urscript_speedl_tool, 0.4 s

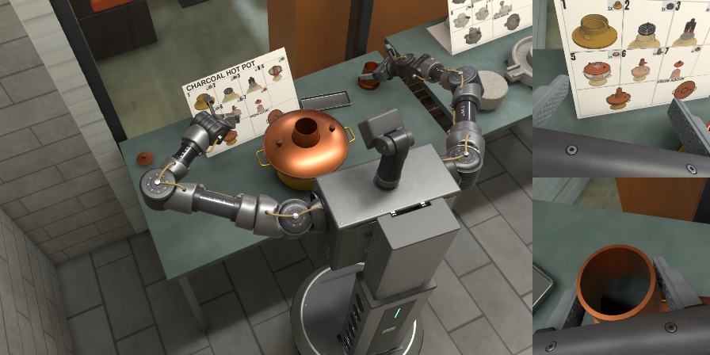R 355 1565 1567, -65 58 48, 59 0 81, 68. L -224 1364 1166, -8 63 77, 99 0 11, 110. Base. Camera 1623, -4 83 55, 100 4 0

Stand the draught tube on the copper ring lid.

speedl(in_tool([0.074, 0.000, -0.052, 0.00, 0.00, 0.00]), a=5) # right
rq_move(120) # right
speedl(in_tool([0.000, 0.000, 0.000, 0.00, 0.00, 0.00]), a=5) # left
rq_move(1) # left
set_base([0.000, 0.000, 0.000])
